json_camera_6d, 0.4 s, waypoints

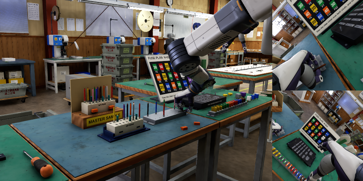R 546 -220 1363, -2 98 20, -80 -13 58, 96, tips 15 -12 123, 21 106 124, 4 106 125, -13 107 122, -28 104 102. L 242 109 1253, -6 97 25, 63 23 -74, 7, tips 18 -31 106, 18 -62 108, 6 -44 71, -10 -41 62, -22 -40 56. Base. Camera 372, 2 -98 -20
{"right": {"position": [0.546, -0.220, 1.363], "rotation": [-0.595, 0.153, -0.789, -0.804, -0.134, 0.580], "gripper": 0.096, "thumb": [0.015, -0.012, 0.123], "index": [0.021, 0.106, 0.124], "middle": [0.004, 0.106, 0.125], "ring": [-0.013, 0.107, 0.122], "little": [-0.028, 0.104, 0.102]}, "left": {"position": [0.242, 0.109, 1.253], "rotation": [0.772, -0.116, 0.625, 0.633, 0.228, -0.740], "gripper": 0.007, "thumb": [0.018, -0.031, 0.106], "index": [0.018, -0.062, 0.108], "middle": [0.006, -0.044, 0.071], "ring": [-0.010, -0.041, 0.062], "little": [-0.022, -0.040, 0.056]}, "base": [0.000, 0.000, 0.000]}

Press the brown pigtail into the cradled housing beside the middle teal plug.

{"right": {"position": [0.546, -0.220, 1.363], "rotation": [-0.595, 0.153, -0.789, -0.804, -0.134, 0.580], "gripper": 0.096, "thumb": [0.015, -0.012, 0.123], "index": [0.021, 0.106, 0.124], "middle": [0.004, 0.106, 0.125], "ring": [-0.013, 0.107, 0.122], "little": [-0.028, 0.104, 0.102]}, "left": {"position": [0.258, 0.109, 1.264], "rotation": [0.772, -0.116, 0.625, 0.633, 0.227, -0.740], "gripper": 0.007, "thumb": [0.018, -0.031, 0.106], "index": [0.018, -0.062, 0.108], "middle": [0.006, -0.044, 0.074], "ring": [-0.010, -0.041, 0.065], "little": [-0.022, -0.040, 0.058]}, "base": [0.000, 0.000, 0.000]}
